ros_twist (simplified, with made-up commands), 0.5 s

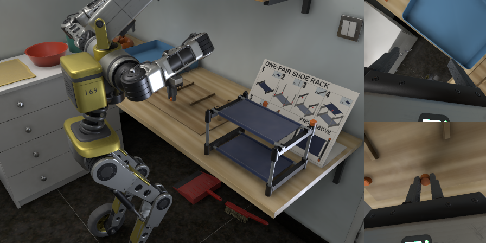R 354 94 53, 1 1 -100, 14 -99 0, 21. L 344 593 262, 19 23 -96, 55 -83 -9, 110. Base. Camera -345 -1169 859, 43 72 -55, 85 -52 -1

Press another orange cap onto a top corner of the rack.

right_twist: {linear: {x: 0.014, y: -0.180, z: 0.132}, angular: {x: 0.05, y: -0.07, z: 0.00}}
right_gripper: {position: 0.000}
left_twist: {linear: {x: 0.000, y: 0.000, z: 0.000}, angular: {x: 0.00, y: 0.00, z: 0.00}}
left_gripper: {position: 0.110}
cmd_vel: {linear: {x: 0.000, y: 0.000}, angular: {z: 0.000}}
